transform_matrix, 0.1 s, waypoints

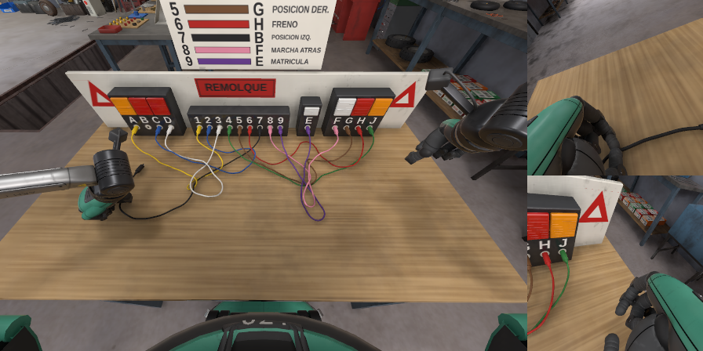R 435 -349 138, 20 17 -97, 64 -77 0, 13, tips 17 27 106, 18 66 108, 6 43 74, -10 40 66, -22 39 59. L 377 382 13, 25 7 -97, 20 -98 -1, 0, tips 18 -39 107, 19 -51 109, 7 -45 63, -10 -43 56, -22 -42 51. Base. Head 0 46. Camera 126 0 454, 62 0 -79, 0 -100 0
right matrix: 0.741 0.642 0.198 0.435 0.620 -0.767 0.166 -0.349 0.259 0.000 -0.966 0.138; gripper: 0.013; thumb: 0.017 0.027 0.106; index: 0.018 0.066 0.108; middle: 0.006 0.043 0.074; ring: -0.010 0.040 0.066; little: -0.022 0.039 0.059
left matrix: 0.948 0.201 0.248 0.377 0.191 -0.979 0.066 0.382 0.256 -0.015 -0.967 0.013; gripper: 0.000; thumb: 0.018 -0.039 0.107; index: 0.019 -0.051 0.109; middle: 0.007 -0.045 0.063; ring: -0.010 -0.043 0.056; little: -0.022 -0.042 0.051
base: 0.000 0.000 0.000
head: 0.000 0.799

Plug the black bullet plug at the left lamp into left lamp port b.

right matrix: 0.741 0.641 0.199 0.436 0.620 -0.767 0.164 -0.349 0.258 0.002 -0.966 0.137; gripper: 0.012; thumb: 0.016 0.027 0.106; ring: -0.010 0.039 0.064; little: -0.021 0.039 0.059
left matrix: 0.949 0.199 0.246 0.371 0.189 -0.980 0.064 0.382 0.254 -0.015 -0.967 -0.003; thumb: 0.019 -0.050 0.099; index: 0.022 -0.039 0.100; middle: 0.007 -0.045 0.062; ring: -0.010 -0.043 0.055; little: -0.022 -0.043 0.050
base: 0.001 0.000 0.001
head: 0.006 0.792
